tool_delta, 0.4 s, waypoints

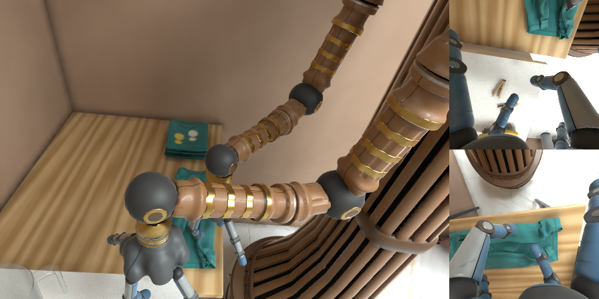R 47 757 539, 0 100 1, -79 1 -62, 49, tips 0 -35 179, 146 0 157, 0 34 179, -146 0 157. L -75 644 307, 0 100 0, 58 0 81, 43, tips 0 32 179, 146 0 157, 0 -31 179, -140 0 163. Camera 827, 7 63 77, 99 -12 0

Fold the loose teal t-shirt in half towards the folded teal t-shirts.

R559547525499500513501t500501500i500500500m500499500r500500500 L500500500500500500501t500500500i500500500m500500500r494500494
